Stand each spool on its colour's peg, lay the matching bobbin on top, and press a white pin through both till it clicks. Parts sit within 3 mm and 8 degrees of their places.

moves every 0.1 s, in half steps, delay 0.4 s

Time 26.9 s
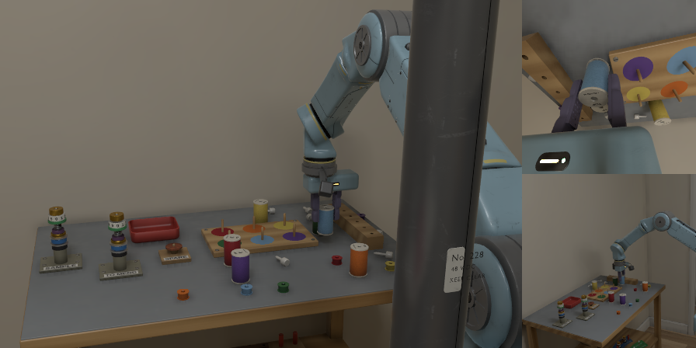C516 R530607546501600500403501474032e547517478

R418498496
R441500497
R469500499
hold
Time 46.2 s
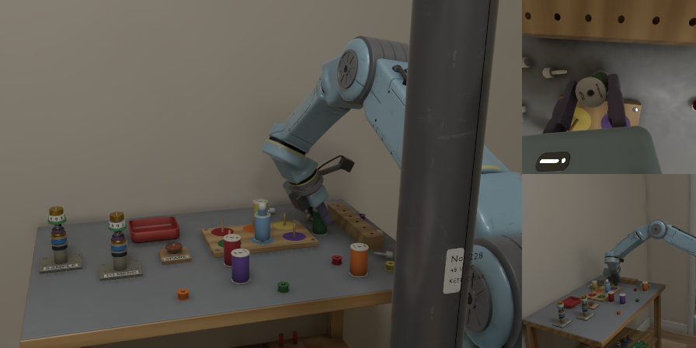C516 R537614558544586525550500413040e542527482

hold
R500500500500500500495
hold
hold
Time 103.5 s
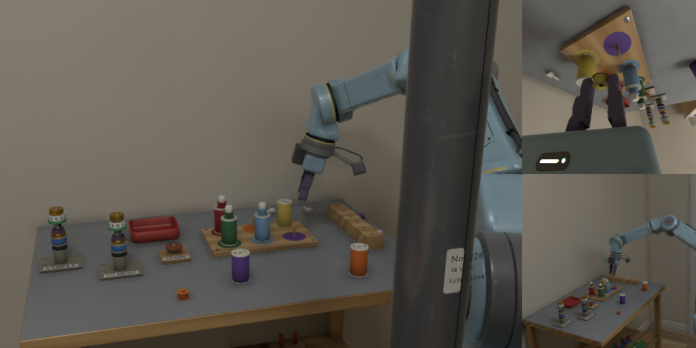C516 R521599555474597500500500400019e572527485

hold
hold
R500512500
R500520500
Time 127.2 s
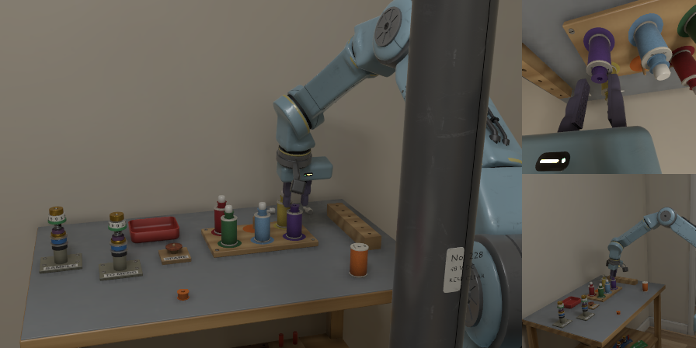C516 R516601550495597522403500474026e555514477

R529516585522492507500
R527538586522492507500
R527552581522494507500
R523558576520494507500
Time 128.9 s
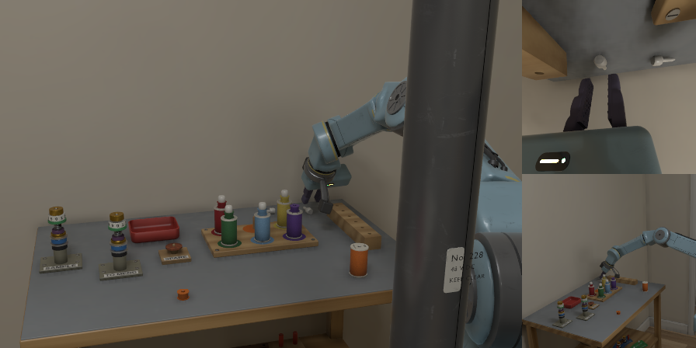C516 R528613589480583552407501463021e564543491

R500506500
hold
R500500500500500500479
hold
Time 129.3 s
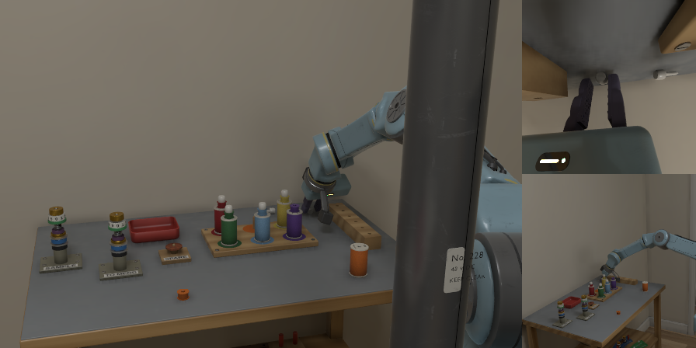C516 R528619590479583552407501462021e564547492

R501500501
hold
hold
hold
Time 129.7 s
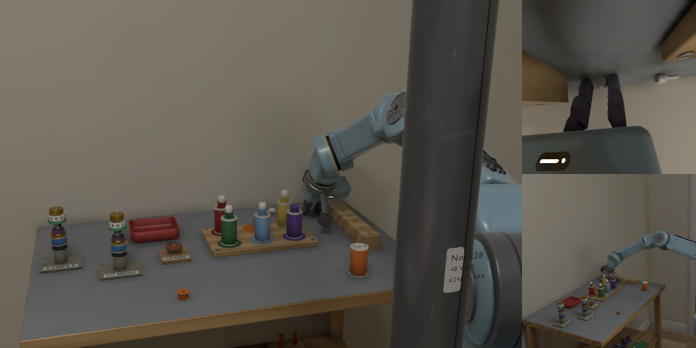C516 R528620590479583552407501462019e564547492

hold
hold
R499486496496496498500
R498472489492490497500
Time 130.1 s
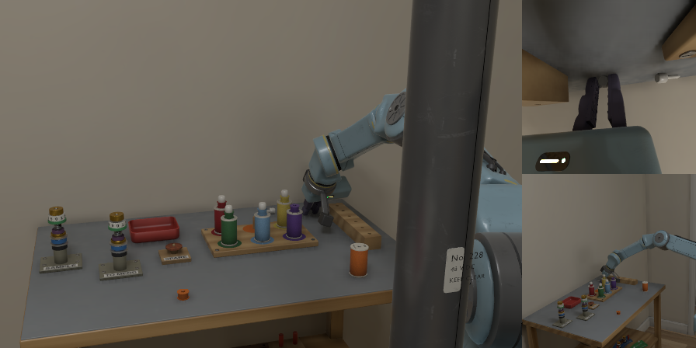C516 R529620590479583552407501462013e564547492

R495464477486480494500
R495468464478470488500
R492468456474462483500
R492466450471456480500
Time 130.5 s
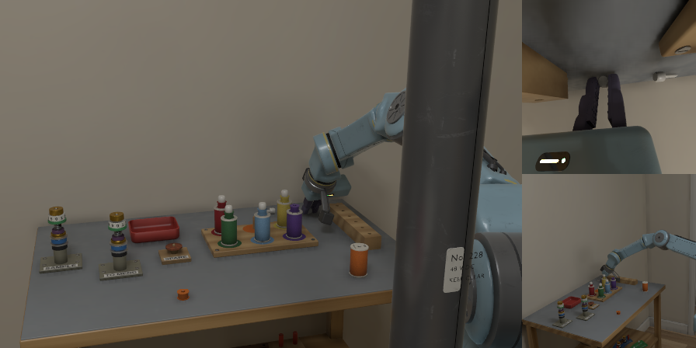C516 R528618589479584550408501460013e564547492

R494466449471454477500
R494464449473454473500
R495464450476456471500
R497464452479456471500
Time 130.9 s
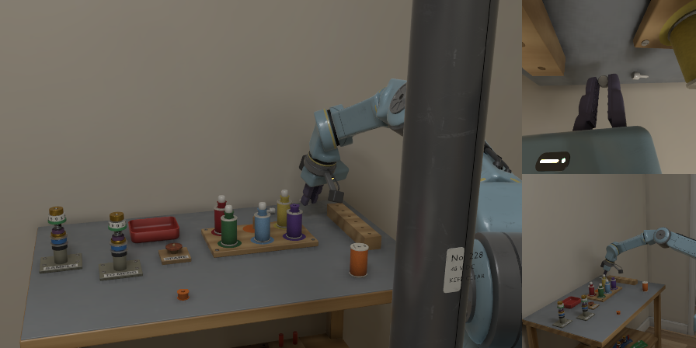C516 R527611581478593531420501440013e565544491

R496466455480454469500
R498468459483454467500
R496474463486454464500
R496478469490454463500
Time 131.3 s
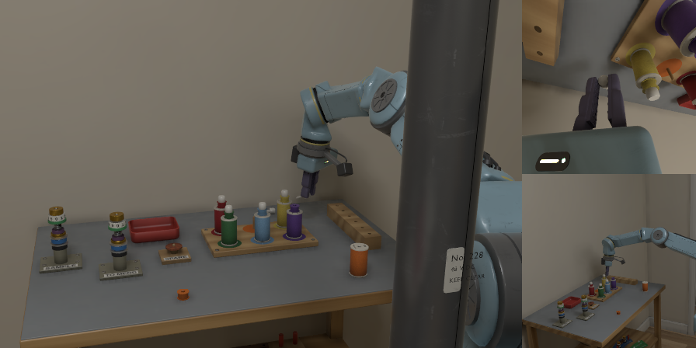C516 R526603570491599507445501417013e557542490

R497486473493454463500
R497488476496456463500e470472482
R495488477499456463500
R492488480502456463500
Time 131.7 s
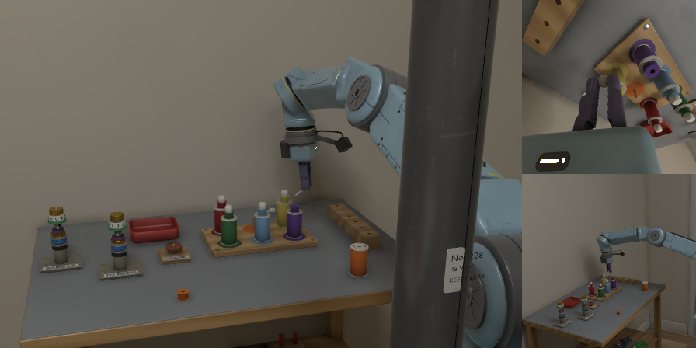C516 R526596562515599496476500403013e547539488

R494486481506454465500
R494488481509456465500
R491490481512456465500
R488492484513456467500
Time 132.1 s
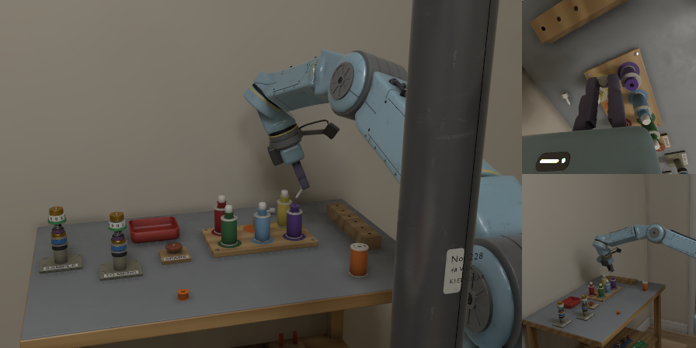C516 R525594557542591504509500400013e540533484

R489494483517456468500
R489498483520456471500e486458470
R489498485517462477500
R491500490514470482500
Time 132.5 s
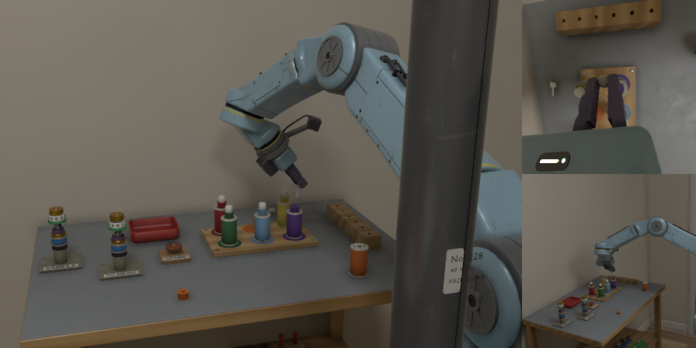C516 R523591553559576527542500409013e534523477

R493500493509482489500
hold
hold
hold
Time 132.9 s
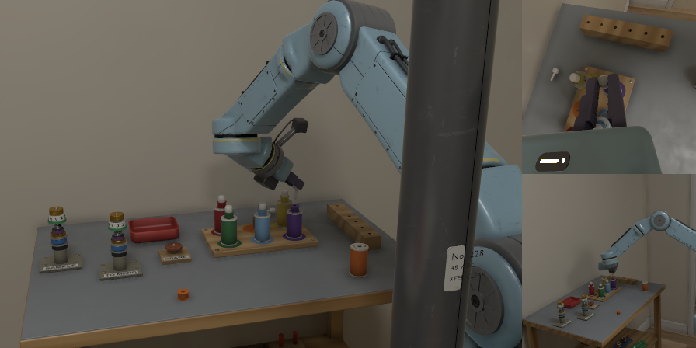C516 R521591549560559554567499426013e531514471

R499512501
R500522500
R500528500
R500526500
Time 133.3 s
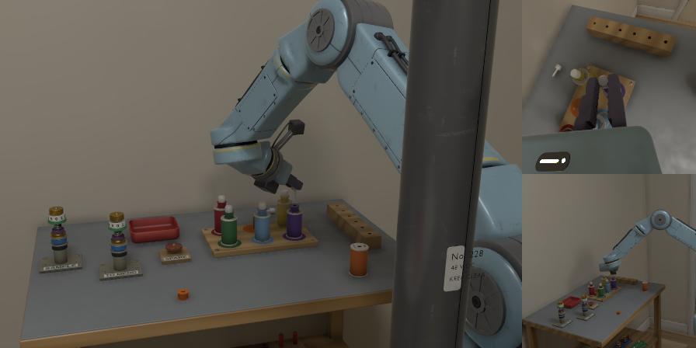C516 R521591549559556558571499429013e529512469

R500526500
R499524499
R499524501
R499524501500500500500
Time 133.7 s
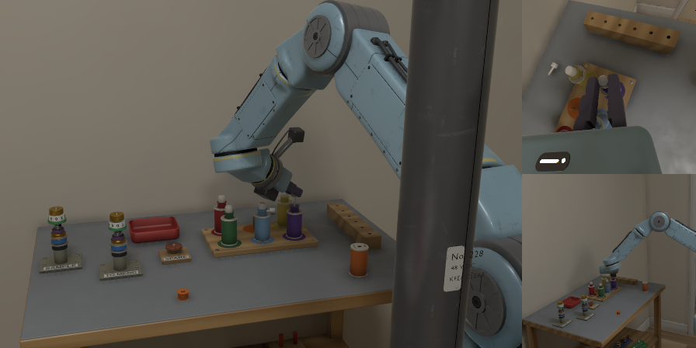C516 R521595549559556558570499429013e529515470

R499524501499500501500
hold
hold
R500506500
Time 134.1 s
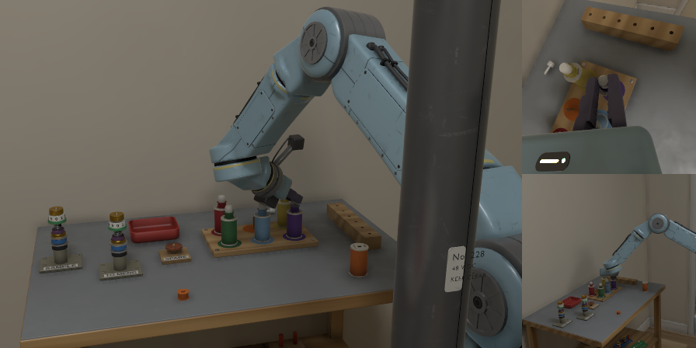C516 R521598549560555559570500429013e528517471

R500502500499500501510
R500502500499500501508
hold
hold
hold
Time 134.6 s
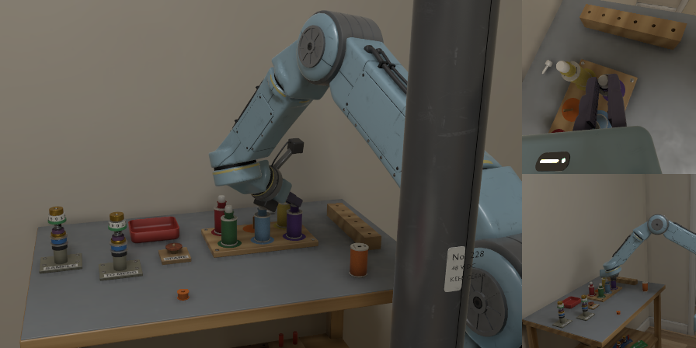C516 R521599549560555559570500429013e527518471

hold
R501486499
R504472496499500501500
R511470485494502505500
R520480474490504509504
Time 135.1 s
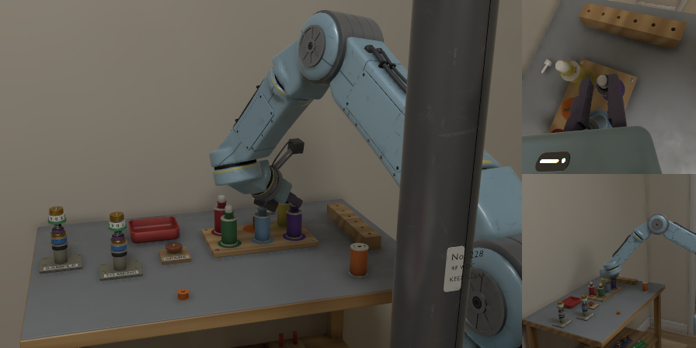C516 R521600549560555558570500429021e527518471

R532490455485508516500e552460488
R544498438481512523513e569452486
R555506423476514530500e582448483
R559512414472516534509
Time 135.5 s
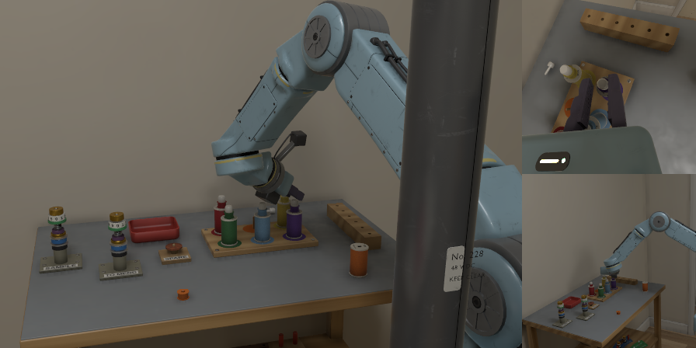C516 R522595547559557557570499428021e529514470

R564518410471518537500
R559524411474518537500
R555528418477516534500
R547528430479512530500
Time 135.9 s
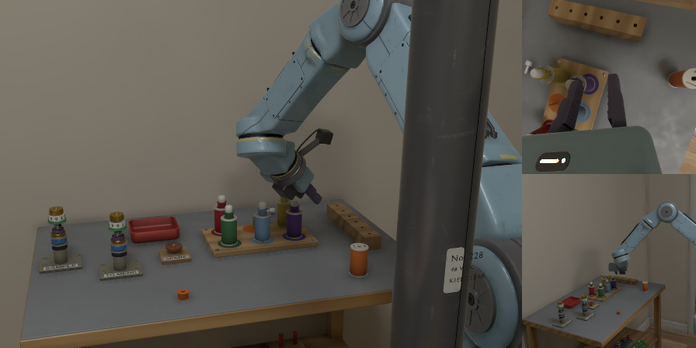C516 R530595535552573544564500424035e543504467

R534526448483510523500
R523520463489508518500
R511512479
hold
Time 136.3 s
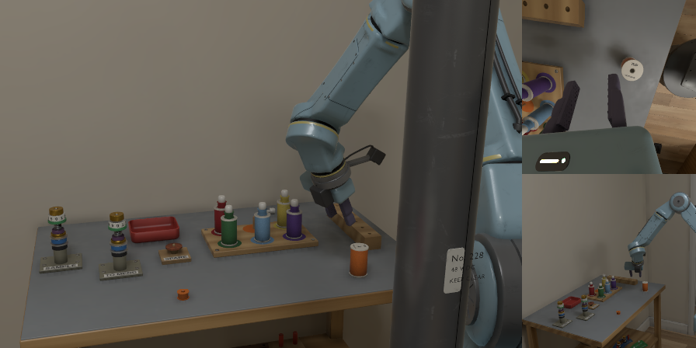C516 R543600516534591523555501416041e562495461

R501500499
hold
hold
hold
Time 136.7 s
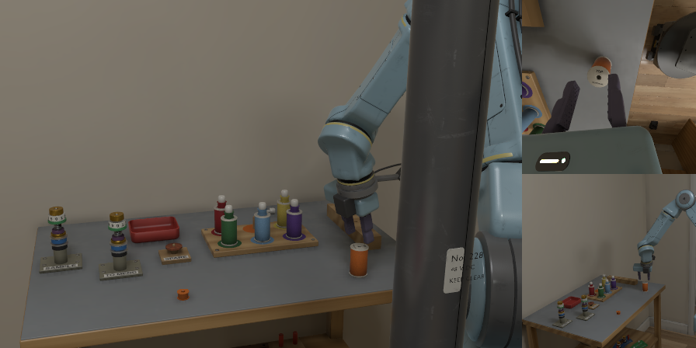C516 R549604507523596514550500414041e571494460

R500516500
R501530501e503520521
R500540503
R500540500
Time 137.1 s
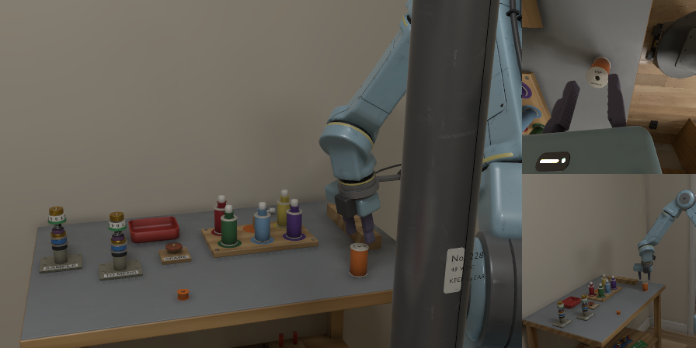C516 R549604507523596514550500413041e571493459

R497536500
R499524501
R500512503
R500504500
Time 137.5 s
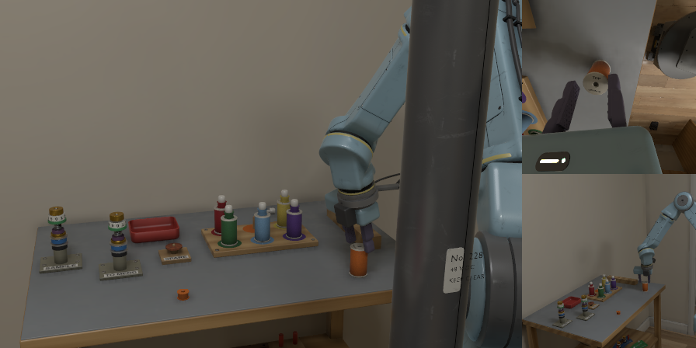C516 R549609507523596513550500413041e571497463

hold
R500500500499500501488
hold
hold
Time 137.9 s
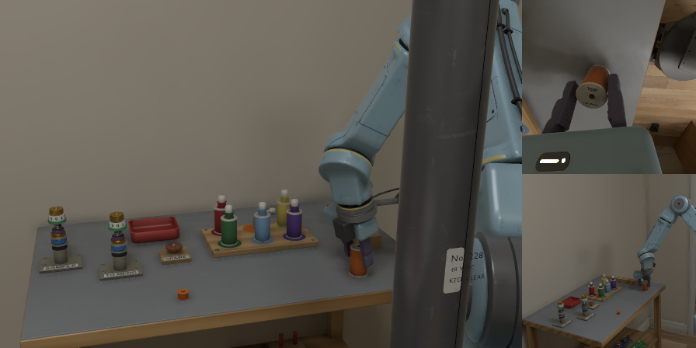C516 R549615507523596513550500413041e570500466

hold
hold
R500500500500500500495
hold
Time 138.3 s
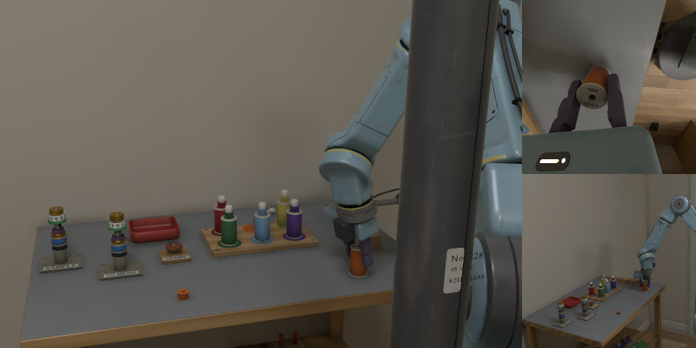C516 R549615507522597513550500413032e570500467

hold
R498488504
R492474510
R481468520
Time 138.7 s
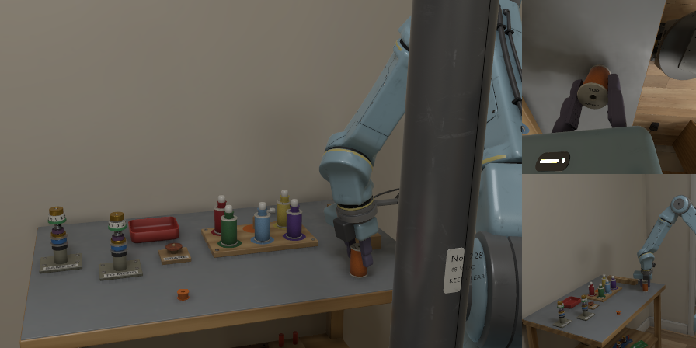C516 R549615507522597513550500413031e570500467

R467468532
R454464547
R443460560
R437458565
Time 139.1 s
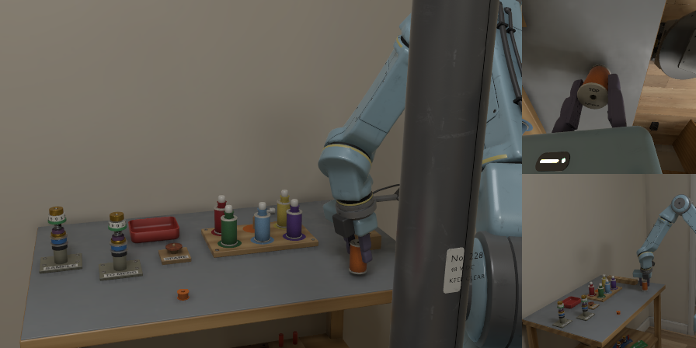C516 R548612508522597513550500413031e570499466

R435456568
R434454571501500499500
R434454571
R433460569
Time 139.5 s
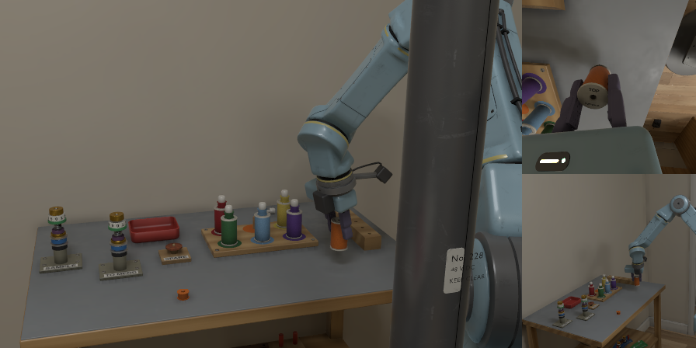C516 R539604518522597513550500413031e567500467

R433468569500500500500
R434488571
R437512568
R443536560
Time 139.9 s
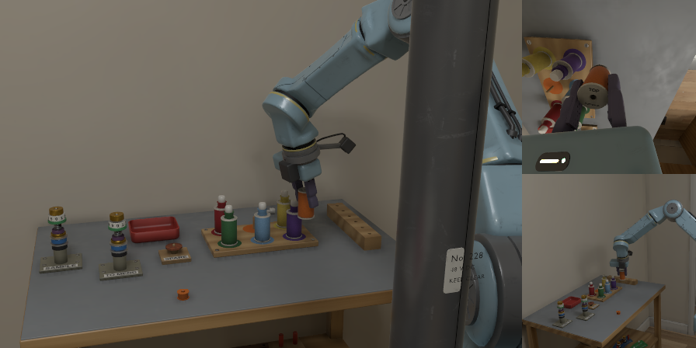C516 R525594533523596513550500413031e557506472

R452550552
R464548541
R475536529
R487516515
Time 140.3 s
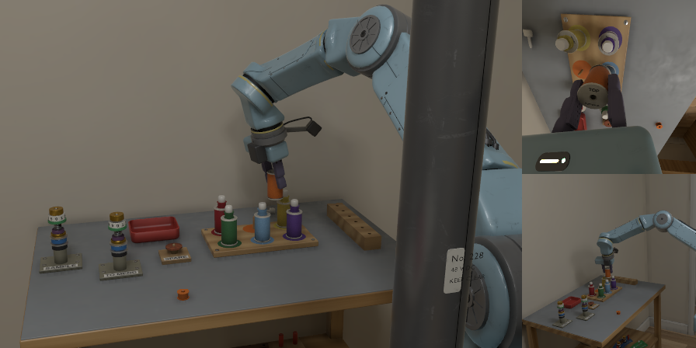C516 R510591548523597512550499413031e544520479

hold
hold
hold
hold
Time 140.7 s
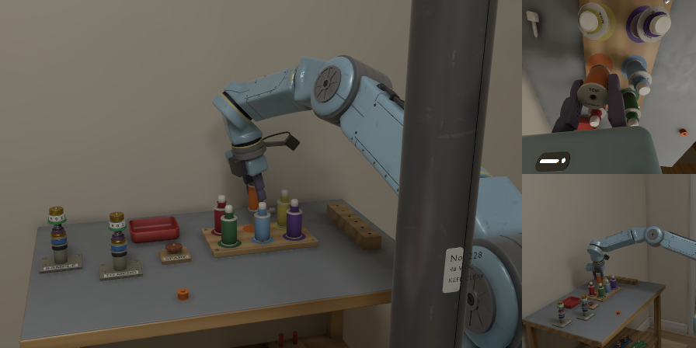C516 R502601557523597513550500413031e533537483

R500510500
R500520500
R500524500
R500522500
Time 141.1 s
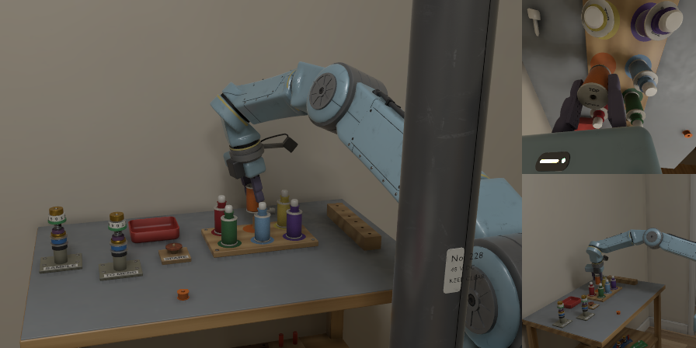C516 R501601558523596513550500413031e532538484

R500526500
R500530500e507516507
R500526500
R500518500500500500510
